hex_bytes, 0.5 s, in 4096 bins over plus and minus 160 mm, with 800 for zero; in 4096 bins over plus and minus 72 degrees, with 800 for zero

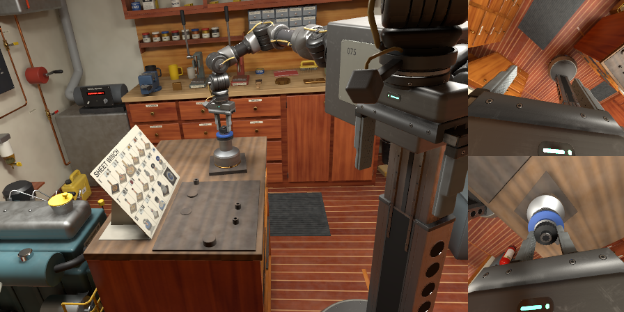R -94 579 1453, 0 100 0, -87 0 49, 42. L 178 228 363, 0 100 0, -39 0 92, 110. Base. Camera 771, -4 44 89, 100 9 0

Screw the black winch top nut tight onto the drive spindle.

8008008007FF801E87AC1800800800800800800000800800800
